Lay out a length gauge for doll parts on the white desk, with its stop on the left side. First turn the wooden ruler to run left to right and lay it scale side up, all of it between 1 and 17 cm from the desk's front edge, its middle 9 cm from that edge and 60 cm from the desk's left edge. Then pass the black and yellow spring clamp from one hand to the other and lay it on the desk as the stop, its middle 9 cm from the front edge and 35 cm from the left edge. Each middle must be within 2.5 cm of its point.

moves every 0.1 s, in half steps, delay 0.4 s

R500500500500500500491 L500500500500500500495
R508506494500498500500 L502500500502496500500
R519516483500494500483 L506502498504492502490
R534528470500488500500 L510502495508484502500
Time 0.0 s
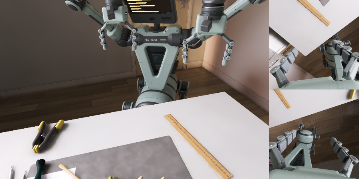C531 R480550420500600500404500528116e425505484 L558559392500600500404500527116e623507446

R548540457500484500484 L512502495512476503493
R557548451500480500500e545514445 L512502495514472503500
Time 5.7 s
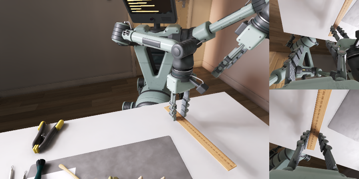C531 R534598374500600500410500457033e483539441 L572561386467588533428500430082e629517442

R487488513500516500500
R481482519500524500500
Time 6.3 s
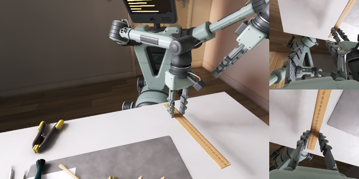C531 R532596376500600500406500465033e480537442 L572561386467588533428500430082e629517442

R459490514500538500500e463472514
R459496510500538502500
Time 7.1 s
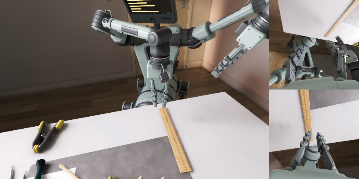C531 R517591383500600500402500519020e461527447 L572561386467588533428500430082e629517442

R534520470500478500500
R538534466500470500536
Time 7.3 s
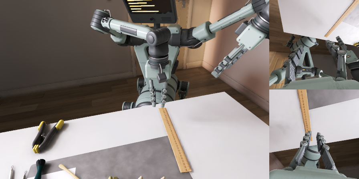C531 R516591383500600500402500519020e461526447 L572561386467588533428499430082e629517442

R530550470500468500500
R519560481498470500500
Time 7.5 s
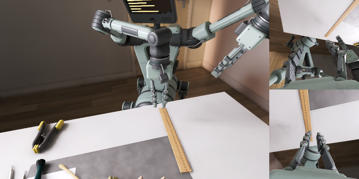C531 R518591381500600500401500516020e462527447 L572561386467588533428500430082e629517442

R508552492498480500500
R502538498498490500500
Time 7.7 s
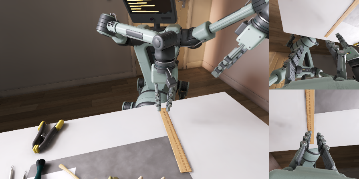C531 R522594378500600500400500507024e467530445 L572561386467588533428500430082e629517442

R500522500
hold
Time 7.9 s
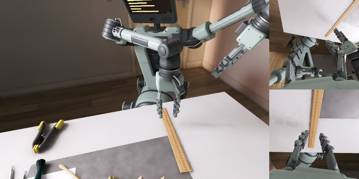C531 R525600375500600501400500494048e472536442 L572561386467588533428500430082e629517442

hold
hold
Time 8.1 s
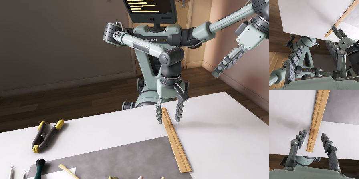C531 R525605374500600500401500488056e473539441 L572561386467588533428500430082e629517442

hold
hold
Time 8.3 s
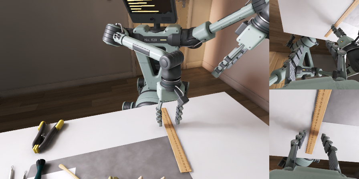C531 R525607374500600500401500487056e473540441 L572561386467588533428500430082e629517442

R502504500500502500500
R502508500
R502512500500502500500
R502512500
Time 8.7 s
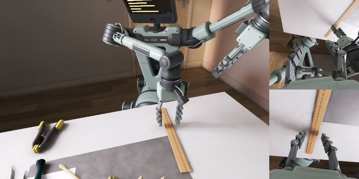C531 R525607374500600500401500487056e473540441 L572561386467588533428500430082e629517442

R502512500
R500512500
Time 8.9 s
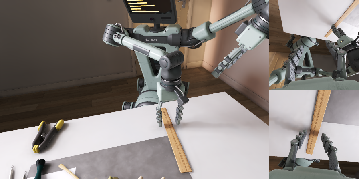C531 R526608374500600500401500488056e473540441 L572561386467588533428500430082e629517442

R500512500
R500512500
